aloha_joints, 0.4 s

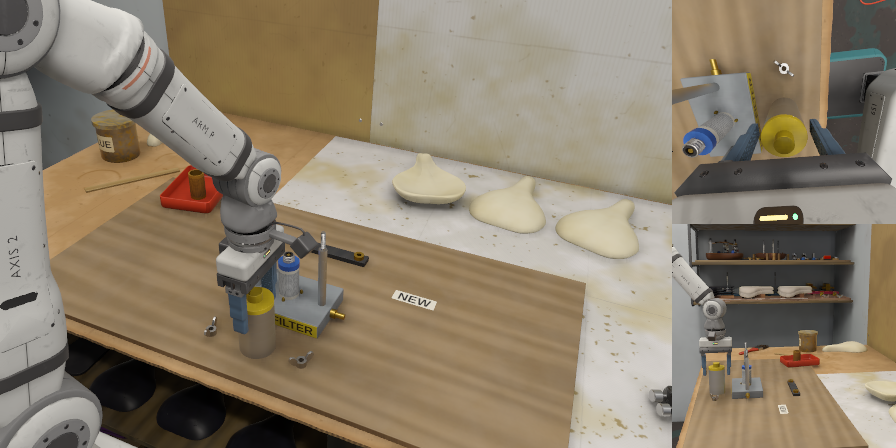R joints 13 4 135 0 41 -102, 388 -76 88, 0 0 -100, -100 1 0, 72. Torso joints 348. Base. Camera -181 -424 657, 79 31 -54, 38 -92 3
[0.227, 0.063, 2.356, -0.001, 0.722, -1.783, 0.65, 0.348, 0.000, 0.000, 0.000]

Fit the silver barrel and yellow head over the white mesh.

[0.229, 0.072, 2.360, -0.001, 0.708, -1.785, 0.42, 0.348, 0.000, 0.000, 0.000]
